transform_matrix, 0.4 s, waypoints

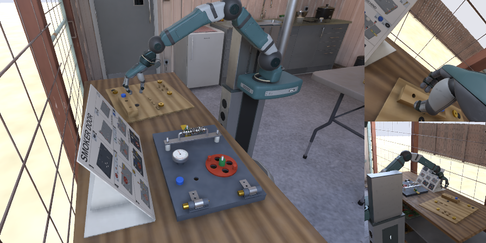R -17 -683 137, 0 0 -100, -14 -99 0, 32, tips 15 23 125, 24 70 125, 6 70 125. Base. Camera 974 -803 581, -80 29 -53, 33 94 1
matrix: 0.990 -0.138 0.004 -0.017 -0.138 -0.990 0.003 -0.683 0.003 -0.003 -1.000 0.137; gripper: 0.032; thumb: 0.015 0.023 0.125; index: 0.024 0.070 0.125; middle: 0.006 0.070 0.125
base: 0.000 0.000 0.000

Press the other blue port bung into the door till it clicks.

matrix: 0.946 -0.323 0.001 -0.172 -0.323 -0.946 -0.004 -0.728 0.002 0.003 -1.000 0.117; thumb: 0.015 0.024 0.124; index: 0.023 0.070 0.125
